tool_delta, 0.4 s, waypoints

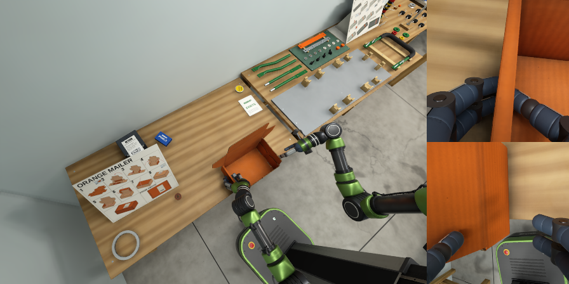R 415 935 360, -49 87 -6, 71 44 54, 70, tips 0 -44 146, 12 43 147, -12 43 146. L 129 1037 249, -43 75 50, 79 5 61, 3, tips 0 16 143, 12 -4 145, -12 -4 146. Base. Camera 1885, 4 91 41, 100 -5 0

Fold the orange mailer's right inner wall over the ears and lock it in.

R506470557487499496502t500498500i500500500m500500500 L491500510500501501497t500479490i500521489m500521489 B500500500
